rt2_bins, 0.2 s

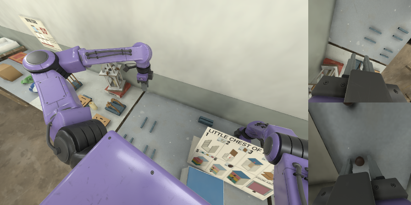R 594 -318 22, 0 0 -100, 99 14 0, 44. L 438 320 326, 1 0 -100, -93 -37 -1, 24. Base. Camera 111 41 770, 48 32 -81, 55 -83 0

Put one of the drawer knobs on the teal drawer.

0 128 128 128 128 128 128 203 128 128 128 128 128 128 191 128 128 128
